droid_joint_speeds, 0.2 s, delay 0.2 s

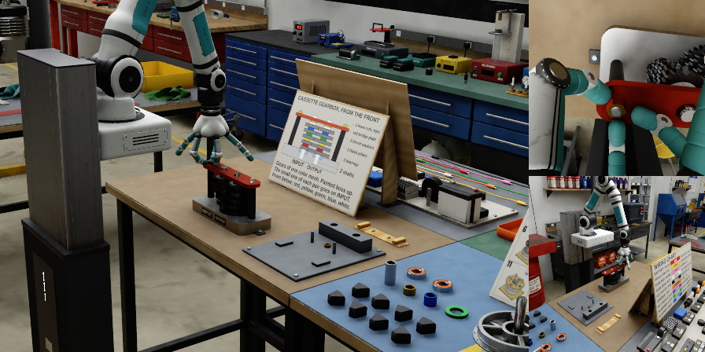R joints -13 22 138 0 20 151, 395 77 132, 0 0 -100, -74 -67 0, 29, tips 0 -23 132, 112 -36 129, 14 18 133, -13 19 132, -112 -36 129. Torso joints 839. Base. Camera -803 -1834 817, 56 77 -31, 81 -59 2

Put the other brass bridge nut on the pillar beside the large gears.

[0.01, -0.16, 0.03, -0.01, 0.14, -0.04, 0.81, 0.000, 0.000, 0.000, 0.000, 0.000, 0.000, 0.000, 0.000, 0.000, 0.000, 0.000, 0.000, 0.000, 0.000, 0.000, 0.001, 0.000, 0.000, 0.00]
